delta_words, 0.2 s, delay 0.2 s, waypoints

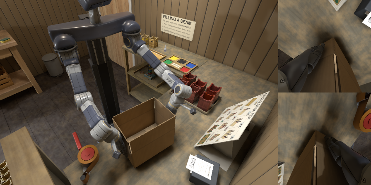R -49 722 423, 78 43 44, -44 89 -10, 29, tips 55 104 75, 27 143 97, 5 153 103, -17 145 97, -39 123 85. L 88 724 506, -75 43 -50, -28 -89 -35, 29, tips 56 -104 74, 27 -143 98, 5 -154 101, -17 -145 97, -40 -123 85. Base. Camera 862, -2 67 74, 100 3 0

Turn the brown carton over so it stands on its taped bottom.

R right 2 down 18 near 4 tipaway 4 cw 1 tipleft 1 close 1t501500500i500500500m499498503r500494506l500493507 L down 16 near 4 tipaway 3 ccw 1 tipleft 3 close 1t501500499i500496494m500503503r500506507l499503503 B500501500
